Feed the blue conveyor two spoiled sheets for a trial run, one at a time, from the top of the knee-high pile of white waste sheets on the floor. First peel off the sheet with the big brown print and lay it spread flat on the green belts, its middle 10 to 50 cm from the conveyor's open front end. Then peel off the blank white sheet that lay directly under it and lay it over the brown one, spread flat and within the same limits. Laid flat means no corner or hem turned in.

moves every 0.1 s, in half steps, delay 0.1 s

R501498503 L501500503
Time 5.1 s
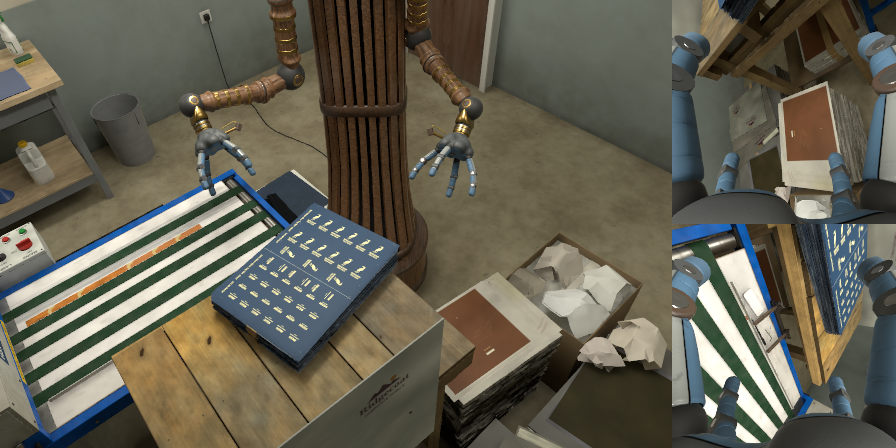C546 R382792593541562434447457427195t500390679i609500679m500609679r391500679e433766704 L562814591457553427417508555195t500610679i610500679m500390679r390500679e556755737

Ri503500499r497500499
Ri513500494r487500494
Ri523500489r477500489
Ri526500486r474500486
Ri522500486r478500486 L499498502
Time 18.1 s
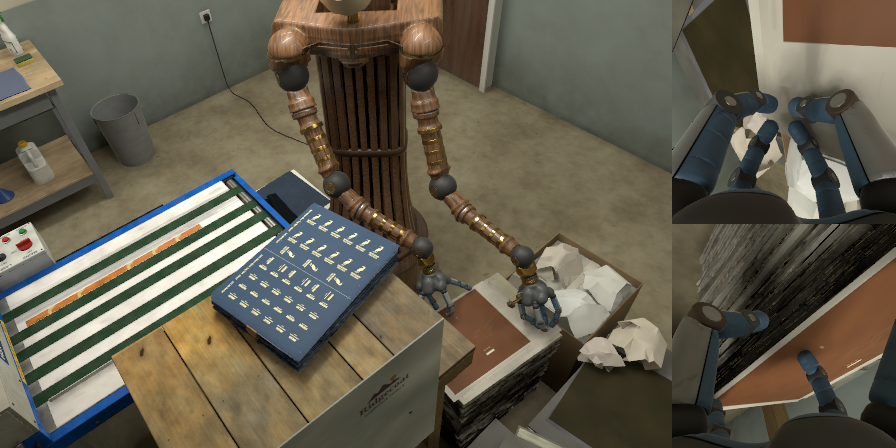C546 R562944549525589461548454426058t500463679i646500658m502540679r354500658e467852640 L653938523529582451410541513024t500520677i524500679m500476679r478499678e572866642

R464508507m496495498 Lt500506503
R460506506m495492498 Lt500507503r497501502
R460506508m494490497 L499510504500500500500t500507503
R460506508m494489497 Lt500508503r496501502
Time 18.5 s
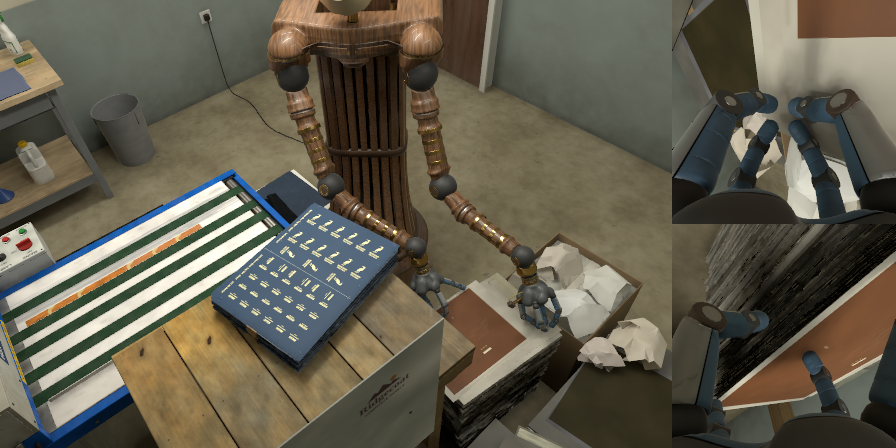C546 R556944550525589461549454426062t500462679i646500658m503544680r354500658e461856643 L653938523529582451409540514024t500520677i524500679m500476679r478500678e572866642

R461506508m494488497 Lt500508504
R465506510m494487496 Lt500509504r495501503
R470504507m494487496 L499510504
R479502506m495487496 Lt500509505r494501503
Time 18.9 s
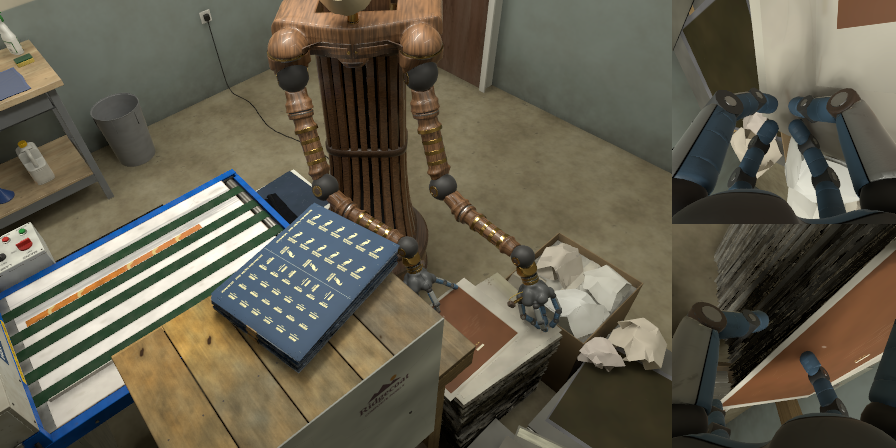C546 R549944552525588461548453426060t500462679i646500658m501542680r354500658e455860647 L653938523529582450409540513025t500521677i524500679m500476679r478500678e572866642

R488500505 Lt500510505
R495496503m497489497 Lr493500503
R497492501
Rm499494498 Lt500511505
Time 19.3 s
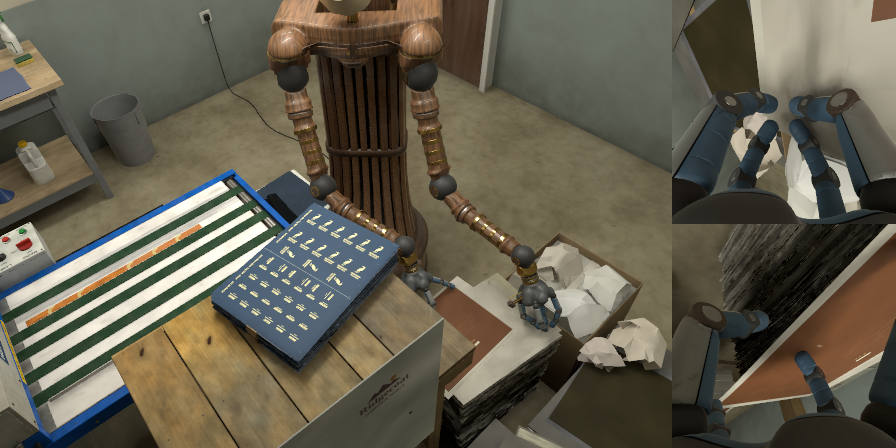C546 R547944552525589461549454426053t500462679i646500658m497535678r354500658e453861649 L653938523529582450409540513026t500522678i524500679m500476679r478501679e572866642

Rm501499500 Lr493500503
Rm503507502
R499498502m504508502 Lt500512505r492500503
Rm503507502
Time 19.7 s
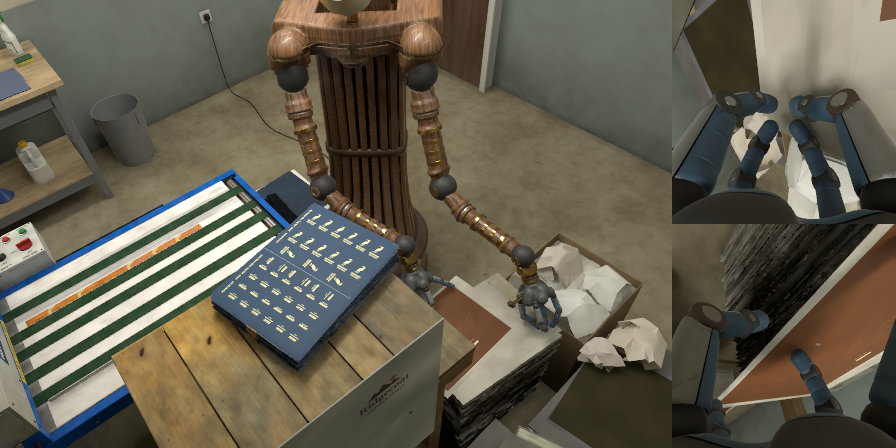C546 R546943552524589462549455425048t500463679i646500658m497530677r354500658e453861648 L653937523529582450409540513026t500522678i524500679m500476679r477500679e572866642

hold
Lt500512504r493500502
R499496502 Lr493500502
hold
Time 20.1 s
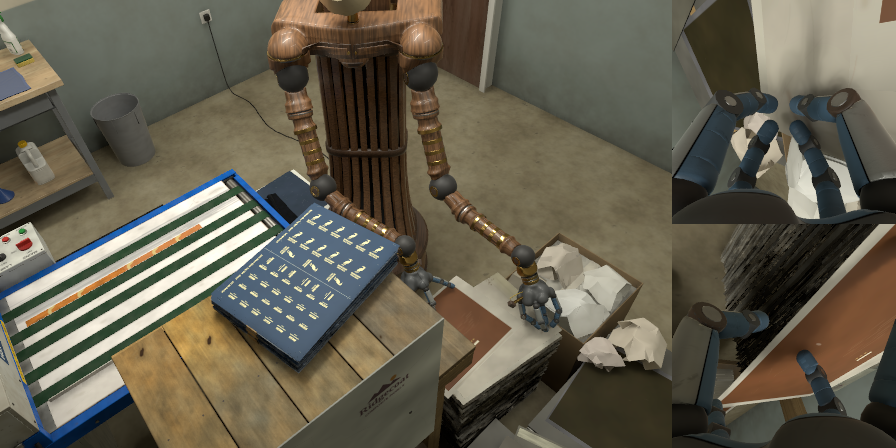C546 R546943553524589462549455425055t500463679i646500658m500537678r354500658e453861648 L653937523529582450409540513027t500523678i524500679m500476679r476500679e572866642

Lt500512505
Lt500512505
hold
R497500501499498497500t500504500m500496500 L498498508t500519505i506500500m500494500r487500503
R498500499493496496500 L500472513502498501500t500522505i507500500m500493500r485500503
R497498501488494492500t500504500m500496500e478514516 L507448523502496501500t500520504r487501502
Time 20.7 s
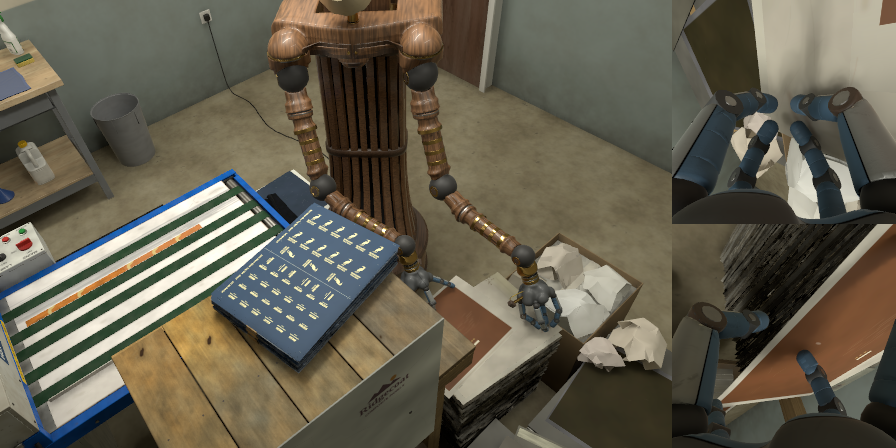C546 R546943553525589462549454426054t500463679i646500658m500537679r354500658e453862649 L653937523529582451409540513031t500526679i524500679m500476679r473500679e572867642

R495496503485492487500t500504500m500496500 L515432537501494498500t500506500r499500499
R494496500483490486500t500504500m500496500 L523430552501492498500t500491497r506500498
R496498501482488486500t500504500m500496500 L528442562500490500500t500487497r507500498
R496498499482490486500t500504500m500495500 L535452568500488500500
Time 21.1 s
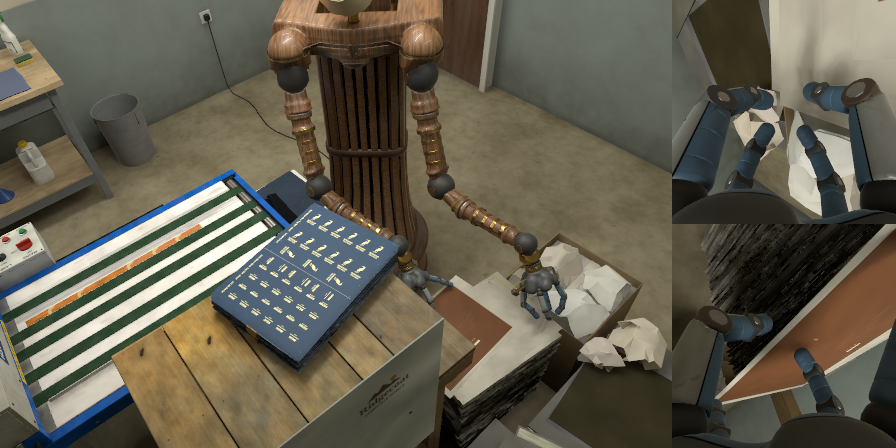C546 R546942552534582455549443434043t500469679i646500658m500532679r354500658e447866655 L657925531531582453409540510052t500542682i530500679m500470679r464500680e571869647

R496498499483492488500t500504500m500495500 L535462574500488500500t500495498
R496498501489492490500t500504500m500495500 L535466574500486500500t500498499
R496496501492494493500t500504500m500495500 L536472577500486500500
R498498499493498496500t500504500m500495500 L538474578500486500500
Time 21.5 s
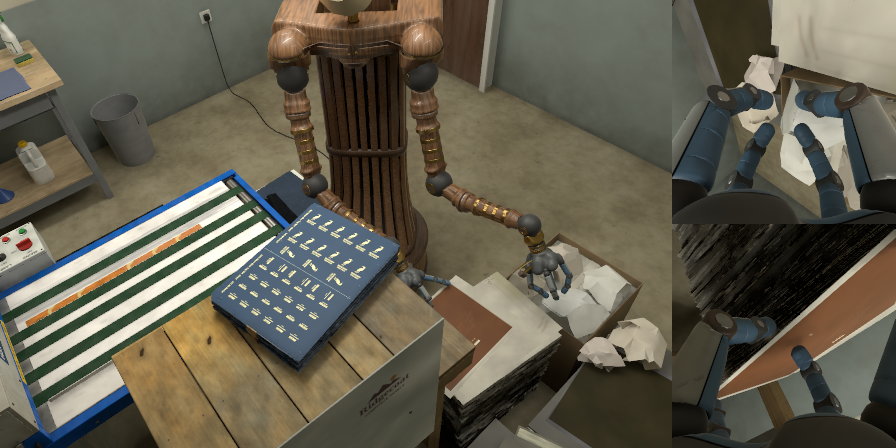C546 R546942551544573449548432444033t500474679i646500658m500526679r354500658e443869661 L665916546535582455408540501042t500531679i530500679m500470679r468500679e570872654

R500498500497500497500t500504500m500495500 L537478579502486501500
R499498502t500504500m500495500 L538480578500486500500
Rt500504500m500495500 L537484579500486500500
Rt500504500m500495500 L535484579500488500500
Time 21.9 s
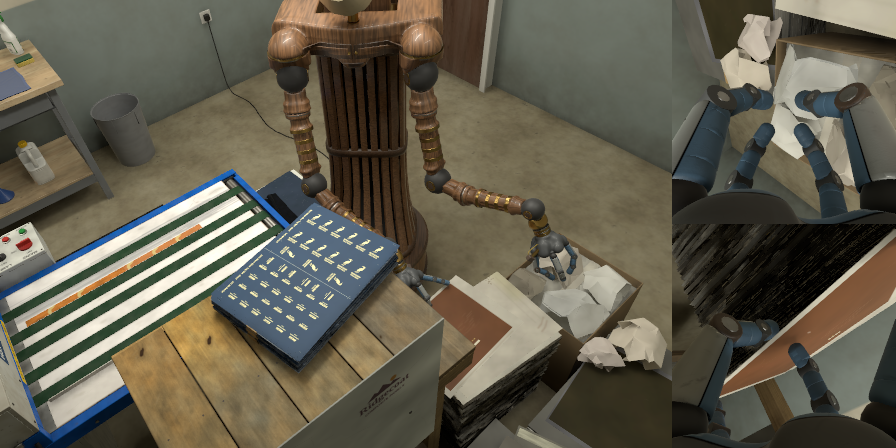C546 R546942551546571447547430447022t500479679i646500658m500521679r354500658e443870662 L673911563539582459409540491042t500531679i530500679m500470679r468500679e570874661

Rt500504500m500494500 L537486579501486498500
Rt500504500m500494500 L538488578501486498500
Rt500505500m500494499 L538488578500486500500
R499496502t500505500m500494499 L535490574502488501500
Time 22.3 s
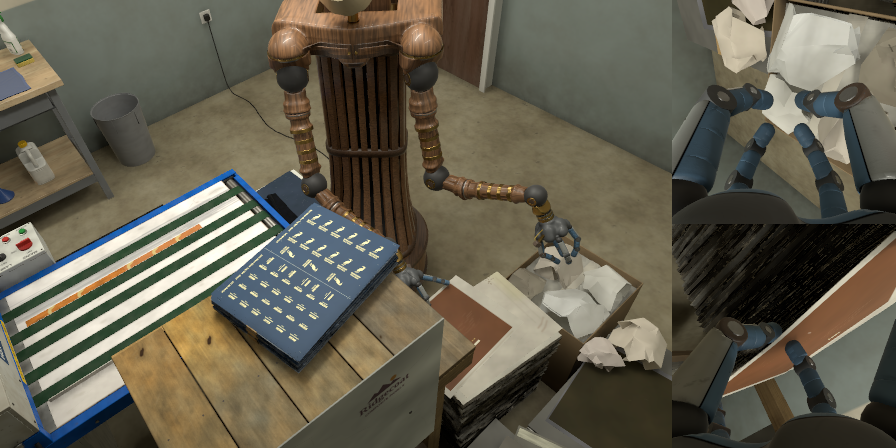C546 R546942551547571447547430447012t500484679i646500658m500515679r354500658e443870662 L682909580544582463410540482042t500531679i530500679m500470679r468500679e569875666

Rt500505500m500494499 L526492561502490501500
Rt500505500m500495500 L518492542500492500500
R498498499t500505500m500493501 L507494517
Rt500506499m500492500 L501498504
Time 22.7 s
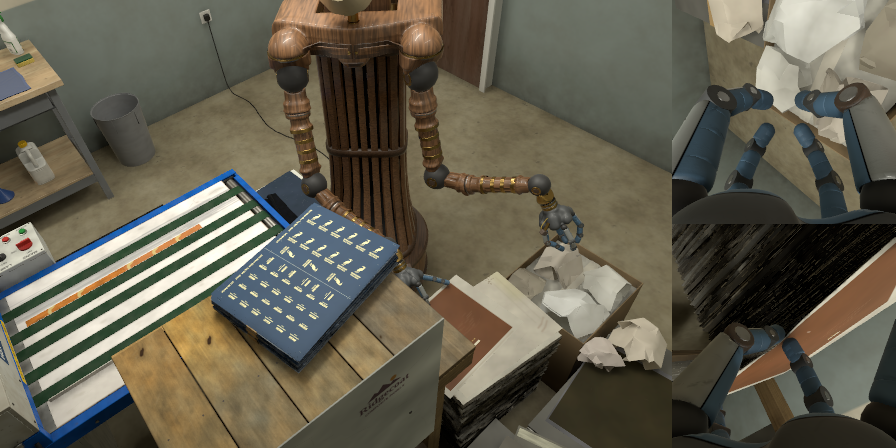C546 R546941551546571447547430447003t500488680i646500658m500510680r354500658e443870662 L689907594546582467411539476042t500531679i530500679m500470679r468500679e570875669

Rt500507499m500491499
R499498502t500507497m500493497
R499496502t500513493i496500504m500485493r504500504
Rt500519489i492500506m500477487r508500506
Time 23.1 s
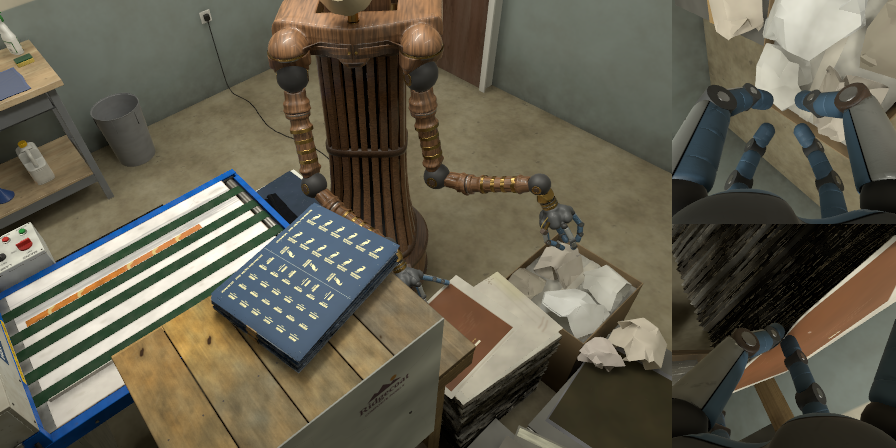C546 R546941551547571447547430447000t500487683i646500658m500507683r354500658e443870662 L689907594546582467412540475042t500531679i530500679m500470679r468500679e570875669

R499498502t500521488m500476486
R499494502i492500506r508500506
R497490501i492500506r508500506
R497480503i492500505r508500505
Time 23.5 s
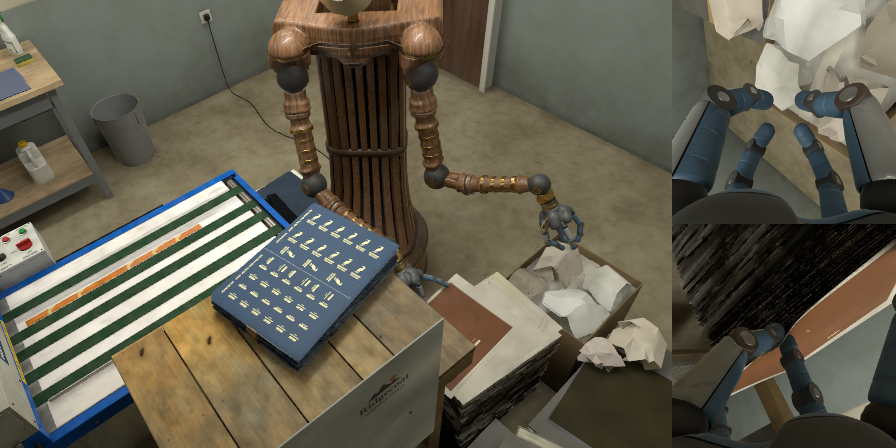C546 R546940551547571447547429447000t500487682i638500664m500505681r362500664e442870662 L689907594546582467412540475042t500531679i530500679m500470679r468500679e570875669

R498466506i492500505r508500505
R502444507i492500505r508500505
R505422510498500499500i492500505r508500505
R510404514497500497500i491500505r509500505
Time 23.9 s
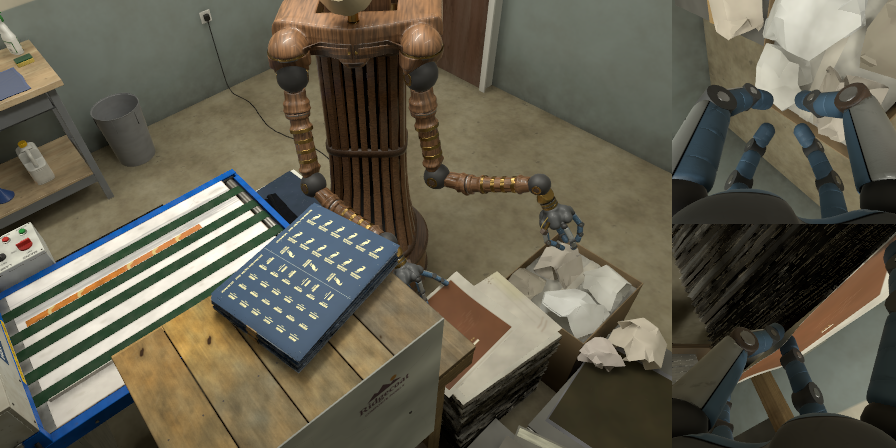C546 R546933552547571447547430447000t500487682i628500670m500505681r372500670e442871664 L689907594546582467412540475042t500531679i530500679m500470679r468500679e570875669

R516396516497500497500i491500504r509500504
R522392518497500497500i493500503r507500503
R527392521497500497500
R531394523495500496500
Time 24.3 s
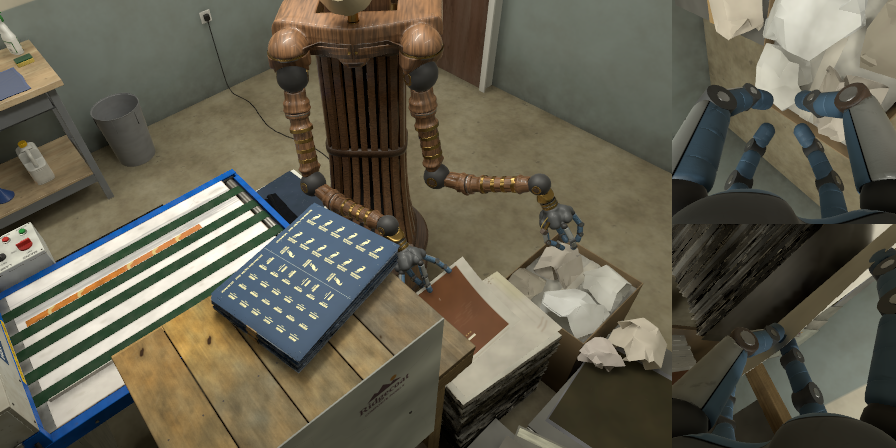C546 R549911555548569446546427448000t500487682i618500676m500505681r382500676e441872666 L689907594546582467412540475042t500531679i530500679m500470679r468500679e570875669

R532396523495498496500
R534396526495498496500e507488471
R534396526495500496500
R535400528497500497500
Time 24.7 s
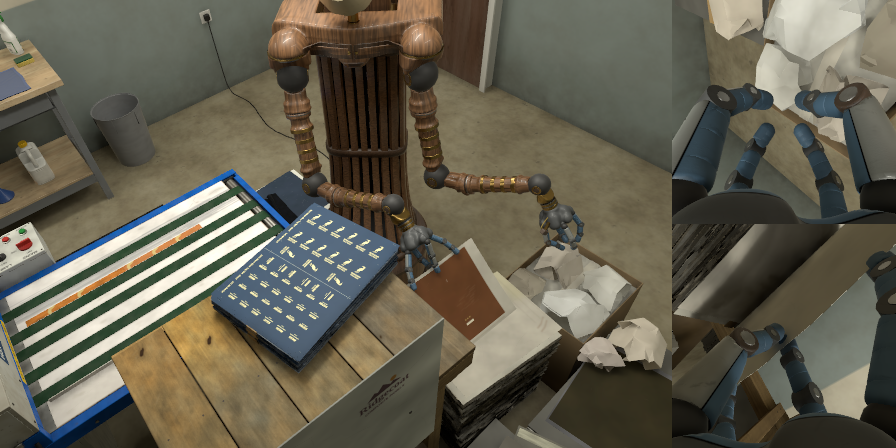C546 R557888560550566443544425451000t500487682i616500676m500505681r384500676e443870663 L689907594546582467412540475042t500531679i530500679m500470679r468500679e570875669

R537402529497500495500
R533414528496500494500
R526434523
R516458516
